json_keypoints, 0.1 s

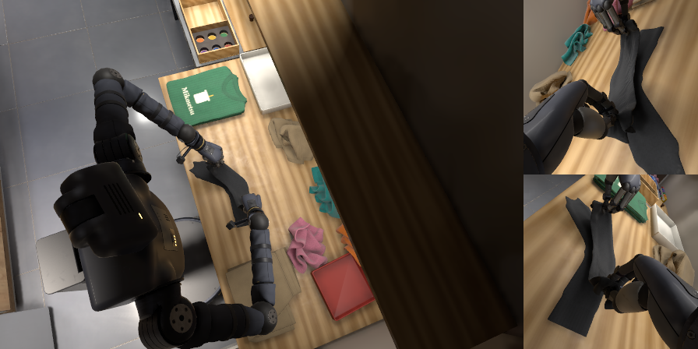R 395 59 839, 0 1 -100, 16 99 1, 0, tips 18 50 120, 22 63 127, 5 55 125, -12 51 122, -28 53 109. L 328 296 840, 0 -1 -100, -74 67 -1, 0, tips 14 -49 120, 21 -59 126, 4 -56 125, -12 -51 122, -28 -53 109. Base. Camera 258 -191 2136, 18 27 -95, 92 -38 7
{"right": {"points": [394.2, 58.4, 959.3, 393.2, 49.1, 839.2, 396.3, 68.9, 839.4], "thumb": [18.1, 50.3, 120.0], "index": [21.9, 62.6, 126.8], "middle": [4.6, 55.0, 124.9], "ring": [-12.3, 51.1, 121.7], "little": [-28.0, 52.8, 109.4]}, "left": {"points": [327.3, 296.7, 960.1, 320.4, 302.6, 840.1, 335.1, 289.2, 840.2], "thumb": [14.3, -49.5, 120.2], "index": [21.2, -58.5, 125.8], "middle": [4.4, -56.4, 125.0], "ring": [-12.4, -51.2, 122.0], "little": [-28.0, -52.8, 109.3]}, "base": [0.0, 0.0, 0.000]}

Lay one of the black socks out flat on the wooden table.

{"right": {"points": [387.3, 56.3, 946.8, 386.4, 47.0, 826.7, 389.3, 66.8, 826.9], "thumb": [21.0, 77.6, 102.1], "index": [19.5, 33.9, 114.3], "middle": [5.0, 45.0, 119.7], "ring": [-12.3, 51.0, 121.7], "little": [-27.9, 52.7, 109.4]}, "left": {"points": [317.0, 296.1, 947.1, 310.1, 301.9, 827.1, 325.0, 288.6, 827.2], "thumb": [20.3, -76.5, 102.5], "index": [19.6, -33.9, 114.5], "middle": [4.9, -45.3, 119.3], "ring": [-12.4, -51.9, 122.0], "little": [-27.9, -52.7, 109.4]}}
